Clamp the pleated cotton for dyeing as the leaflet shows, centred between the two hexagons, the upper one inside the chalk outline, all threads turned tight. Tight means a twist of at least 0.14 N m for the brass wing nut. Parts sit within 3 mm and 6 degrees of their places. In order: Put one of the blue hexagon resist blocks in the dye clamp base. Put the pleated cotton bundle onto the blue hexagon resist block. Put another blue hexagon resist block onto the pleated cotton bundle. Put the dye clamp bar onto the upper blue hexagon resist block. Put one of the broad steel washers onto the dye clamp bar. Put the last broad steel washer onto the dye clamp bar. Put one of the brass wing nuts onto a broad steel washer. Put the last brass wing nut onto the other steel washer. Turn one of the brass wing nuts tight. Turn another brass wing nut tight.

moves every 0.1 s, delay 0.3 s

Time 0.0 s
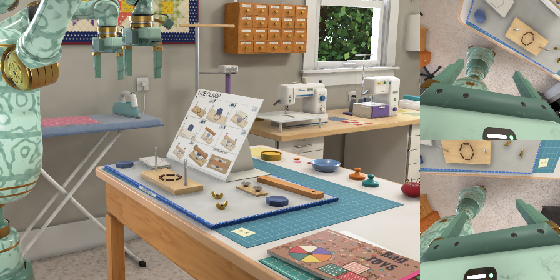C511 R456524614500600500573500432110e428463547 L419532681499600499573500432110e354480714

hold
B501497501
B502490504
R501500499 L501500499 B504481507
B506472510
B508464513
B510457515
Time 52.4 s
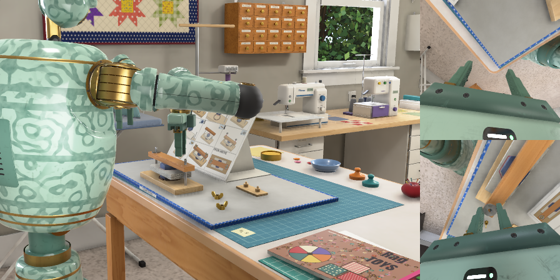C511 R480586640500600500523500597029e524537584 L424580729500600500468501405076e352534718

R512503497
R510504497
R505503499
R502503500501500499500
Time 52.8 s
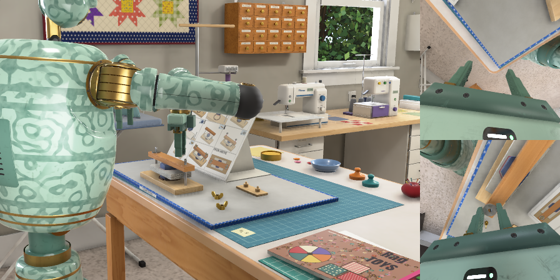C511 R482587640500600500523501597029e524538581 L424580730500600500468501405076e352534718

R500504500
R499506499
R500507499
R500509500
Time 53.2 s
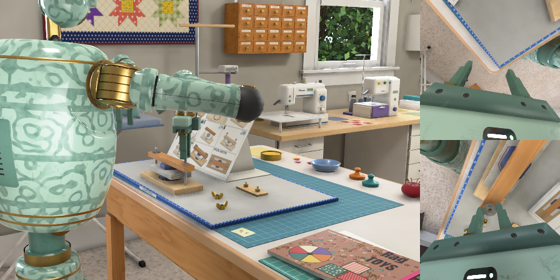C511 R484589640500600500523500597029e524539580 L424580730500600500468501405076e352534718

R500509500
R499506499
hold
hold
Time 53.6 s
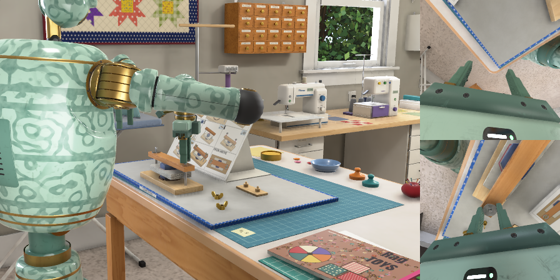C511 R484592640500600500523500597029e524541580 L424580729500600500468501405076e352534718

hold
R500499500500500500517
hold
hold
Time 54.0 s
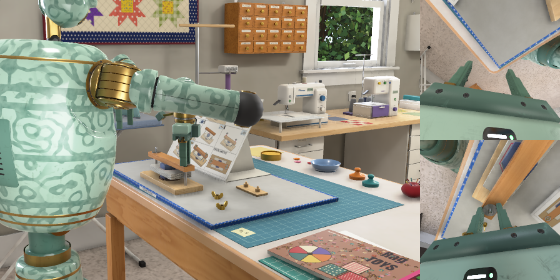C511 R484593639500600500523500597029e524542579 L424580729500600500468501405076e352534718

hold
R500494500
R500483500
R503473497500502500500
R508467492500505500500
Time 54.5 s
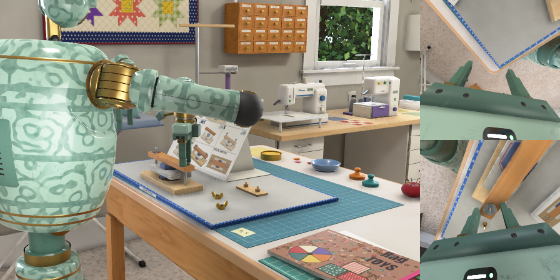C511 R484593639500600500523500597046e524541580 L424580729500600500468501405076e352534718

R517477486500508500500
R528500479499509500500
R533519475499509500500
R533527475500509500500
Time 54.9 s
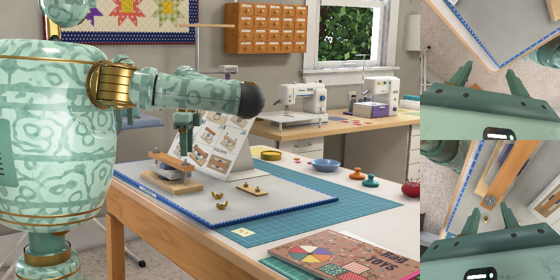C511 R486581637500600501528499596046e525533575 L424580730500600500468501405076e352534718

R530530478500508500500
R526531480500508500500
R519529485500507500500
R511524491500505500500
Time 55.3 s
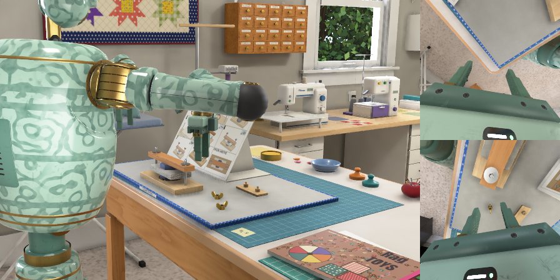C511 R500590627500600500541500591046e524536557 L424580729500600500468501405076e352534718

R504516496500503499500
R501507499
hold
hold
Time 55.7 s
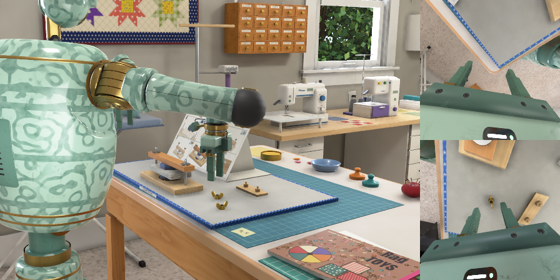C511 R507601621499600500549500587046e522538551 L424580729500600500468501405076e352534718

R501508501500503500500
R503516501500506500500
R502520501500505500500 L500500500
R501520500501503500500
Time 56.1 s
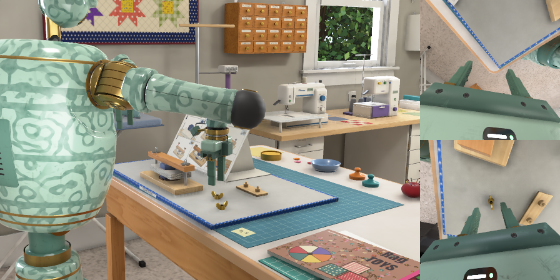C511 R507603622500600500550500587046e522539552 L424580729500600501468501405076e352534718

R500517500
R500512500
R500506500
hold
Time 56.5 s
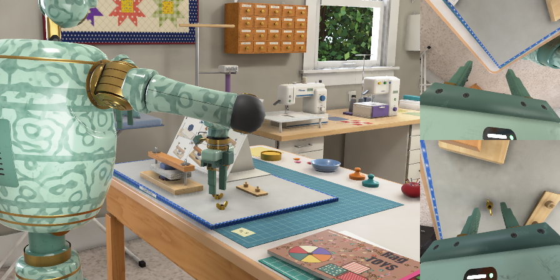C511 R508612622500600500555500583046e522542553 L424580730500600500468501405076e352534718

hold
hold
R499499499500500500460
R499500499500500500460
R500500500500500500460
